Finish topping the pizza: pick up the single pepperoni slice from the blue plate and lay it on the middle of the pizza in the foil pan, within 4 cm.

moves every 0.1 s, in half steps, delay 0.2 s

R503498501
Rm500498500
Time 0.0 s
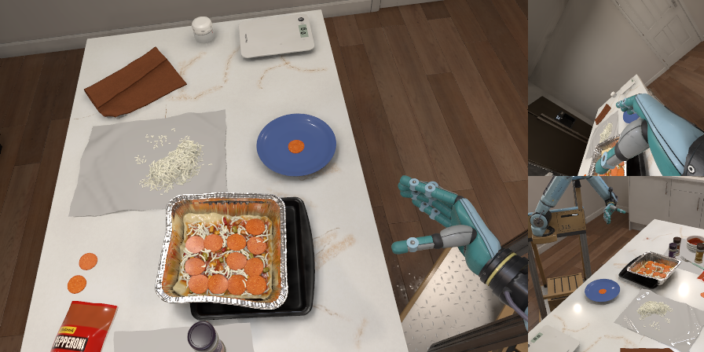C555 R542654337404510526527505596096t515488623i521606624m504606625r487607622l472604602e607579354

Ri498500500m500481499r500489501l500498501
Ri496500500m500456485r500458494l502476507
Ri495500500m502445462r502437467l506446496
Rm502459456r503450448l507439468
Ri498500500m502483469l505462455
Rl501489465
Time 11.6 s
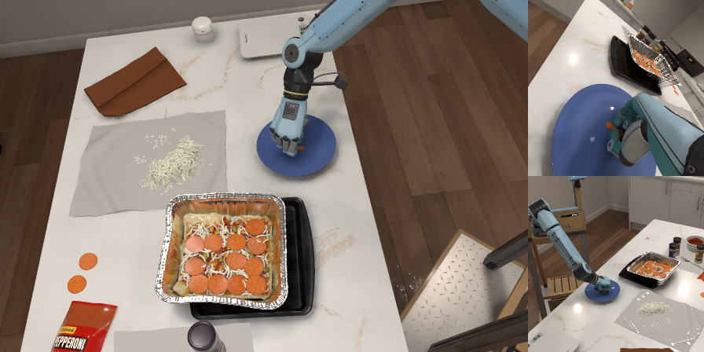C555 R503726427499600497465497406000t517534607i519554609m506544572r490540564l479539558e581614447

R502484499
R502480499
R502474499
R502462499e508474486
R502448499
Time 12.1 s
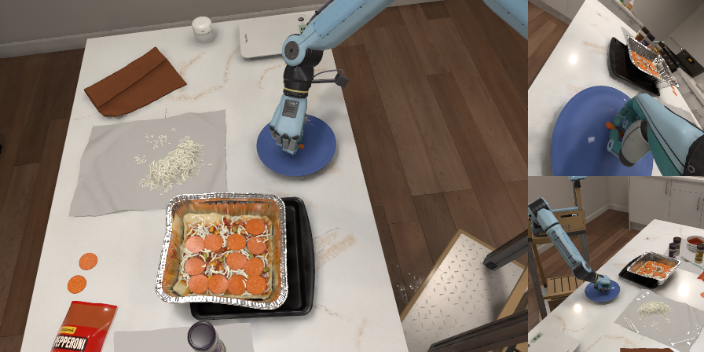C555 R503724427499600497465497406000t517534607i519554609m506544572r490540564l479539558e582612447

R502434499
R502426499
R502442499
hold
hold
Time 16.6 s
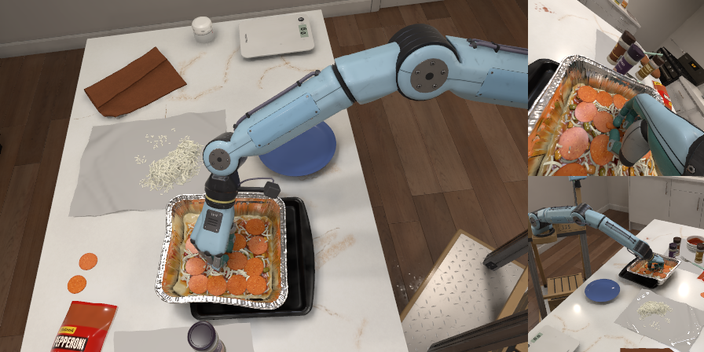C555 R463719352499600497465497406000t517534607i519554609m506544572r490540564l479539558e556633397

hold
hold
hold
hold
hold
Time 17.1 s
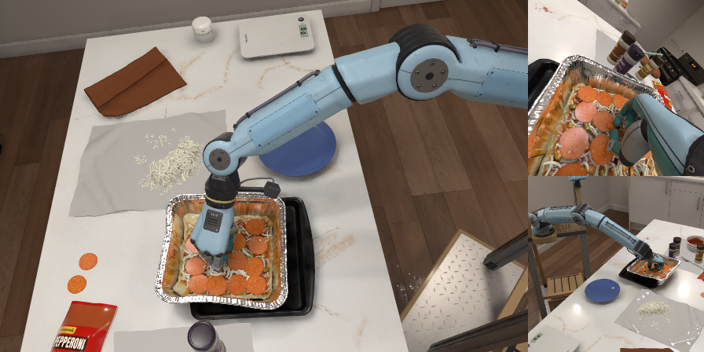C555 R463719352499600497465497406000t517534607i519554609m506544572r490540564l479539558e556633397

hold
hold
R503496501t500501499i500499499
R503494501t500497499i499505499m500500501
R503492501t500492500i499513499m500500502r500500501l500500501
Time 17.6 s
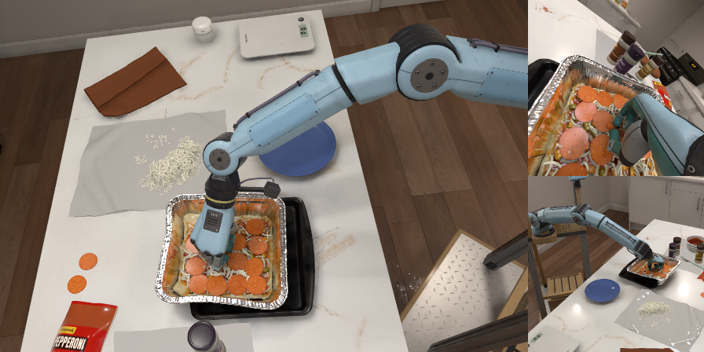C555 R463719352499600497465497406000t517534607i519554609m506544572r490540564l479539558e556633397

Rt499492500i498515499r500500502
R503492501t500493501
R503490501t500497500
R503480501
R504466500
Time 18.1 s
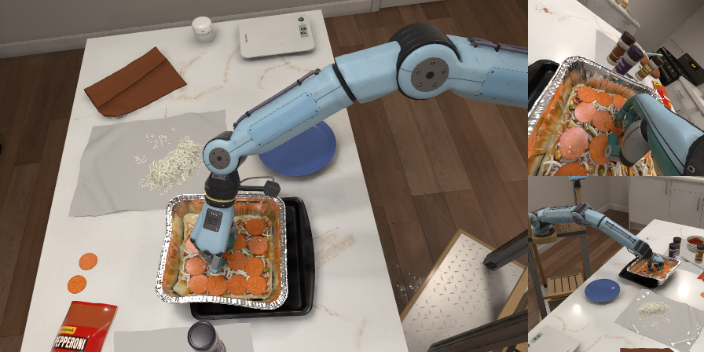C555 R463718352499600497465497406017t517525607i517569608m506544574r490540566l478539559e556632397

R506444499
R509424500499500503500
R515416503497500515500
R521416504493500529500
R531420506492500539500
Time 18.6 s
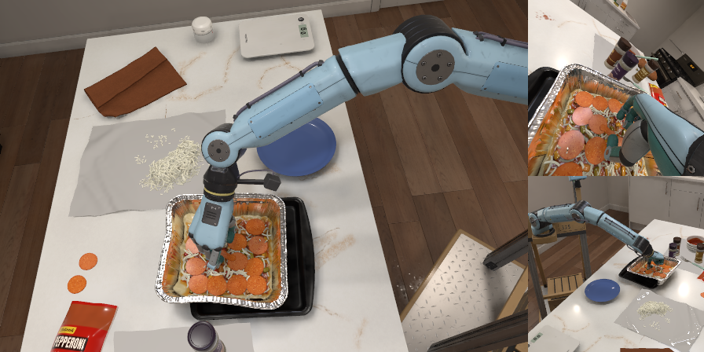C555 R463709352499600497465497406018t517524607i517570608m506544574r490540566l478539559e559624398

R539422508490500544500
R546424509491500546500
R552426512491500546500
R564428512491500546500
R575430515491500546500
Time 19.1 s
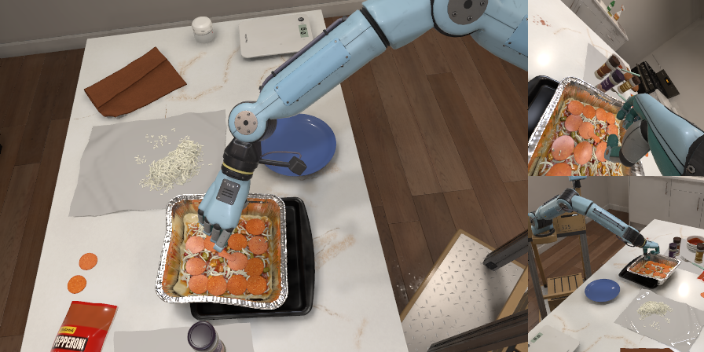C555 R468694353472596491468482407018t517524607i517570608m506544574r490540566l478539559e571606415

R593430519490498544500
R607432523491498542500
R612438524491498537500
R611446523493500532500
R596458520495500524500
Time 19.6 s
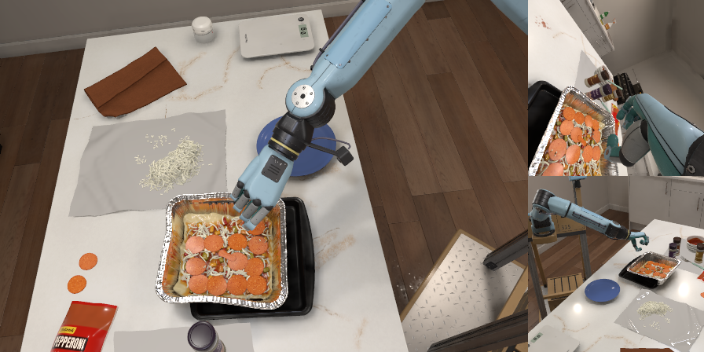C555 R484681357445582486476468408018t517524607i517570608m506544574r490540566l478539559e586608448

R577468514495500516500
R551482508
hold
R512496500
hold
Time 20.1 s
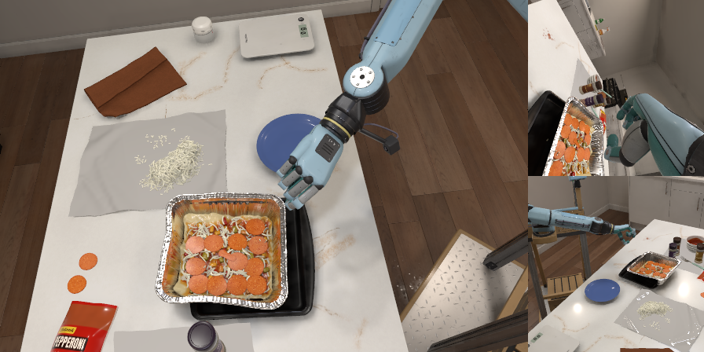C555 R499674360434573483481462409018t517524607i517570608m506544574r490540566l478539559e595615464

hold
hold
hold
hold
R500500496
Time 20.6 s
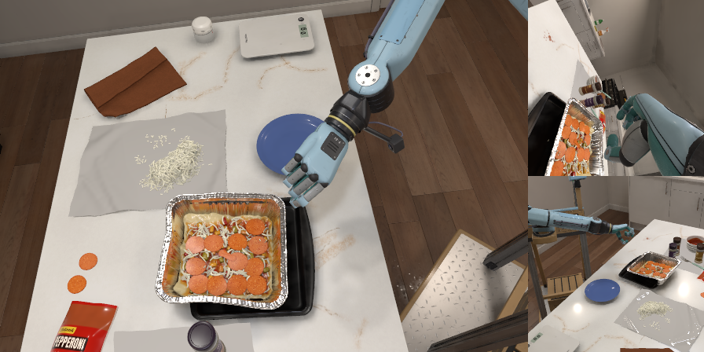C555 R500674360434573483481462410018t517524607i517570608m506544574r490540566l478539559e595615465

hold
hold
hold
hold
hold
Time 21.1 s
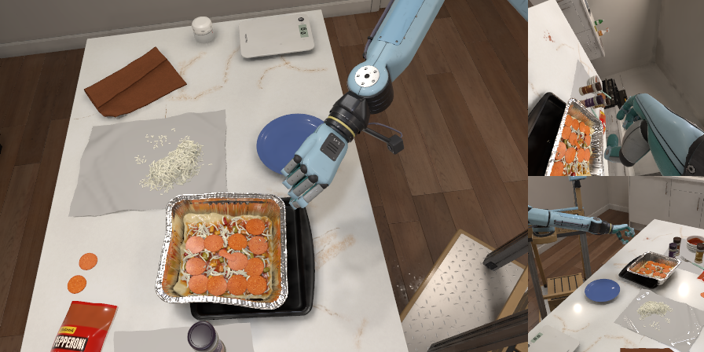C555 R500674360434573483481462410018t517524607i517570608m506544574r490540566l478539559e595616464

hold
hold
hold
hold
hold
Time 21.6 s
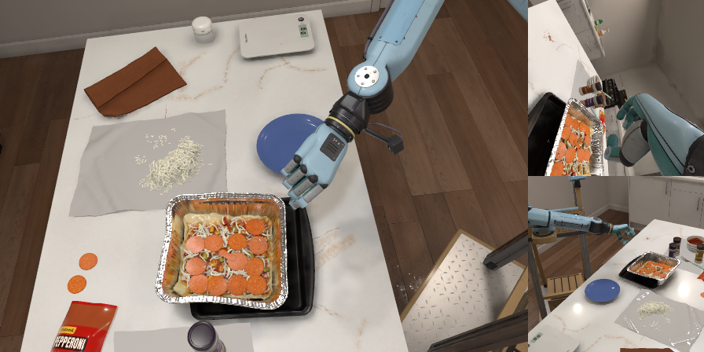C555 R500674360434573483481462410018t517524607i517570608m506544574r490540566l478539559e595616464

hold
hold
hold
hold
hold
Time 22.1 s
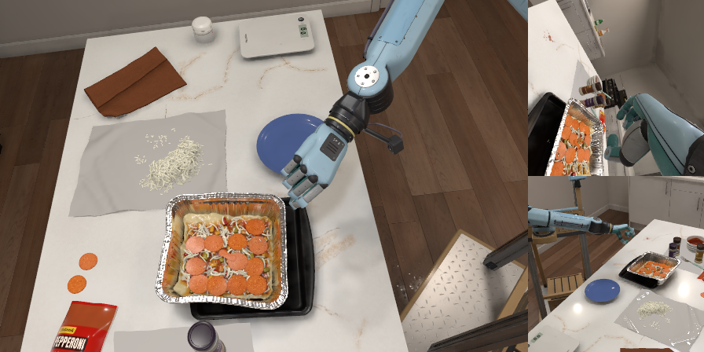C555 R500674360434573483481462410018t517524607i517570608m506544574r490540566l478539559e595616464

hold
hold
hold
hold
hold
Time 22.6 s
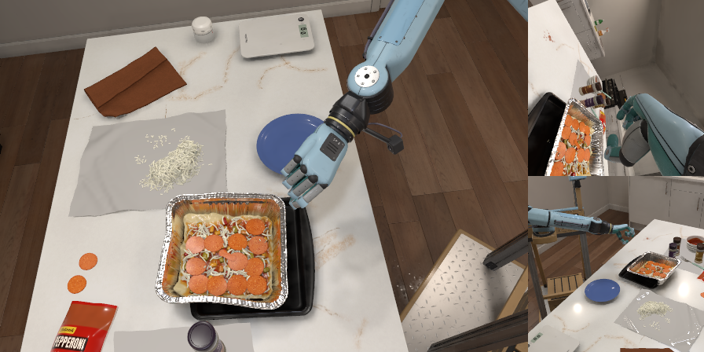C555 R500674360434573483481462410018t517524607i517570608m506544574r490540566l478539559e595616464

hold
hold
hold
hold
hold
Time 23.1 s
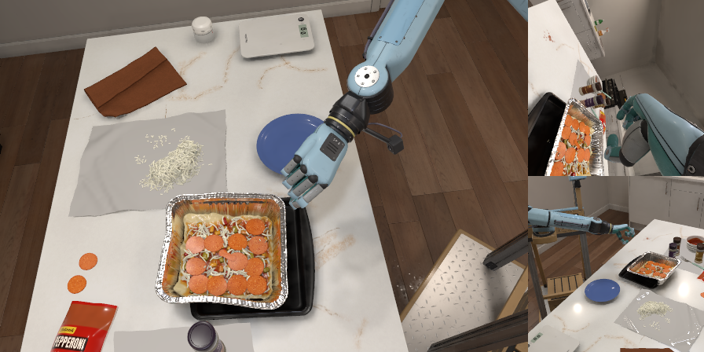C555 R500674360434573483481462410018t517524607i517570608m506544574r490540566l478539559e595616464

done
